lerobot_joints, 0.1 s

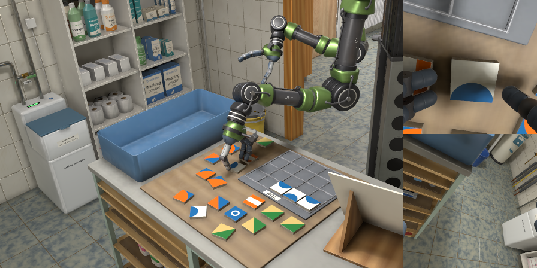R joints 17 -17 129 44 -111 0, 445 -162 126, 73 46 -50, 68 -45 58, 126, tips 0 -75 146, 12 74 147, -12 74 147. L joints 25 1 107 -21 -73 -149, 467 446 31, 1 1 -100, 55 84 2, 62, tips 0 40 139, 12 -39 140, -12 -39 140. Torso joints 714. Base. Camera 306 1659 815, 19 -86 -48, -98 -16 -10
{"right_j1.pos": 17.1, "right_j2.pos": -16.5, "right_j3.pos": 128.5, "right_j4.pos": 44.1, "right_j5.pos": -110.6, "right_j6.pos": -0.2, "right_grip.pos": 100, "right_thumb_x.pos": 0.0, "right_thumb_y.pos": -74.9, "right_thumb_z.pos": 145.6, "right_index_x.pos": 11.5, "right_index_y.pos": 73.8, "right_index_z.pos": 146.7, "right_middle_x.pos": -11.5, "right_middle_y.pos": 73.8, "right_middle_z.pos": 146.7, "left_j1.pos": 25.2, "left_j2.pos": 1.0, "left_j3.pos": 107.3, "left_j4.pos": -21.1, "left_j5.pos": -73.0, "left_j6.pos": -148.5, "left_grip.pos": 49, "left_thumb_x.pos": 0.0, "left_thumb_y.pos": 40.2, "left_thumb_z.pos": 139.0, "left_index_x.pos": 11.5, "left_index_y.pos": -39.2, "left_index_z.pos": 139.8, "left_middle_x.pos": -11.5, "left_middle_y.pos": -39.2, "left_middle_z.pos": 139.7, "t1.pos": 714.4, "forward.pos": 0.0, "left.pos": 0.0, "turn_left.pos": 0.0}

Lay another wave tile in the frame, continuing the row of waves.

{"right_j1.pos": 17.1, "right_j2.pos": -16.5, "right_j3.pos": 128.5, "right_j4.pos": 44.1, "right_j5.pos": -110.6, "right_j6.pos": -0.2, "right_grip.pos": 100, "right_thumb_x.pos": 0.0, "right_thumb_y.pos": -74.8, "right_thumb_z.pos": 145.6, "right_index_x.pos": 11.5, "right_index_y.pos": 73.6, "right_index_z.pos": 146.8, "right_middle_x.pos": -11.5, "right_middle_y.pos": 73.6, "right_middle_z.pos": 146.8, "left_j1.pos": 25.7, "left_j2.pos": 0.7, "left_j3.pos": 105.2, "left_j4.pos": -21.1, "left_j5.pos": -70.6, "left_j6.pos": -148.0, "left_grip.pos": 32, "left_thumb_x.pos": 0.0, "left_thumb_y.pos": 28.2, "left_thumb_z.pos": 130.1, "left_index_x.pos": 11.5, "left_index_y.pos": -27.2, "left_index_z.pos": 130.8, "left_middle_x.pos": -11.5, "left_middle_y.pos": -27.2, "left_middle_z.pos": 130.7, "t1.pos": 714.4, "forward.pos": 0.0, "left.pos": 0.0, "turn_left.pos": 0.0}
